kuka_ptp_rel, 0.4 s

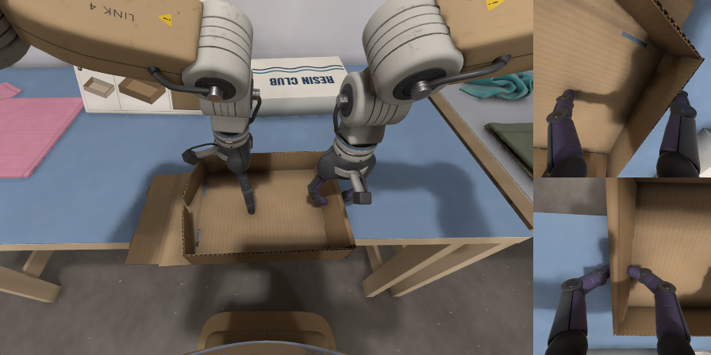R joints 122 12 -116 108 -63 20 94, 364 -132 832, 0 0 -100, -2 100 0, 15, tips 0 -19 145, 0 13 144. L joints 120 -6 -120 87 -63 21 29, 423 67 824, 12 6 -99, 88 45 13, 126, tips 0 76 146, 0 -78 145. Torso joints 373. Base. Head 0 52. Camera 110 -1 1235, 61 0 -79, 0 -100 0

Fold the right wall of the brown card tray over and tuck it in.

R: PTP_REL {A1 -0.78, A2 -0.17, A3 -0.35, A4 -0.28, A5 0.24, A6 -0.71, A7 -0.16}
R: GRIP(1.1)
R: SET_thumb({thumb_x 0.0, thumb_y -6.5, thumb_z 3.1})
R: SET_index({index_x 0.0, index_y 10.6, index_z 6.0})
L: PTP_REL {A1 -0.04, A2 -0.04, A3 -0.07, A4 -0.21, A5 0.02, A6 0.10, A7 -0.16}
L: GRIP(120.2)
L: SET_thumb({thumb_x 0.0, thumb_y -2.3, thumb_z 0.5})
L: SET_index({index_x 0.0, index_y 4.2, index_z 1.4})
